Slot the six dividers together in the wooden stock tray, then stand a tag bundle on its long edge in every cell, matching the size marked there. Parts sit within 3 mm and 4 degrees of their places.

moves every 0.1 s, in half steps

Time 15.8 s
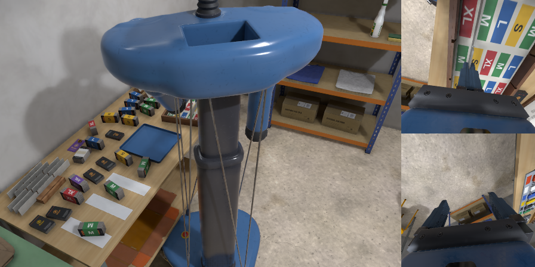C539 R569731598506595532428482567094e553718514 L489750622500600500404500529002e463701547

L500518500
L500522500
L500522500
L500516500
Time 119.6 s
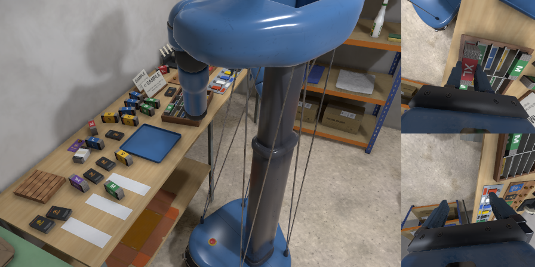C539 R548712624490595531405482525094e574699542 L486737597500600500404500529030e488690518

hold
L500508500
L500518500
L500530500
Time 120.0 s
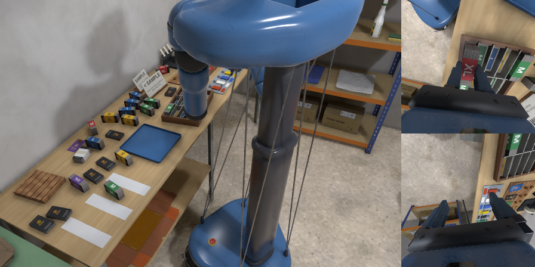C539 R548712624490595531405482525094e574699542 L486740597500600500404500529030e488690518

L500540500
L500542500
L500538500499500502500
L500528500
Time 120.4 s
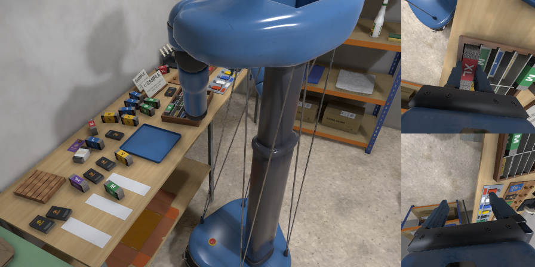C539 R548712624490595531405482525094e574699542 L486748597500600499404500529030e488690517

L500516500500500500500
L500506500
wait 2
L501500498500500500516
hold
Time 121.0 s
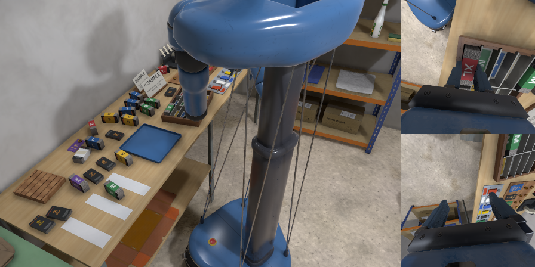C539 R548712624490595531405482525094e574699542 L486751597500600499404500529030e488690517

hold
L500500500
hold
hold
